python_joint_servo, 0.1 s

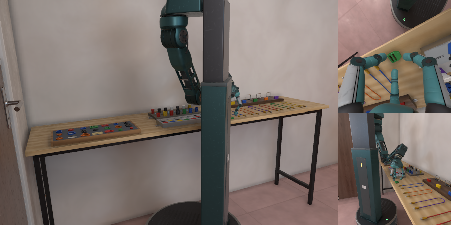R joints 114 22 100 -42 -110 -116, -150 -344 42, 1 0 -100, 96 -29 1, 45, tips 0 -31 152, 27 15 152, -27 16 152. Torso joints 615. Base. Camera -294 1246 426, 30 -92 -24, -95 -31 -3
arm.servo_j([1.994, 0.380, 1.745, -0.737, -1.914, -2.032])
arm.gripper.move(0.045)
arm.move_thumb(0.000, -0.031, 0.152)
arm.move_index(0.027, 0.015, 0.152)
arm.move_middle(-0.027, 0.016, 0.152)
torso.move(0.615)
base.move(0.000, 0.000, 0.000)

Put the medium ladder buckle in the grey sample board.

arm.servo_j([1.990, 0.369, 1.721, -0.731, -1.888, -2.005])
arm.gripper.move(0.046)
arm.move_index(0.027, 0.016, 0.152)
arm.move_middle(-0.027, 0.015, 0.153)
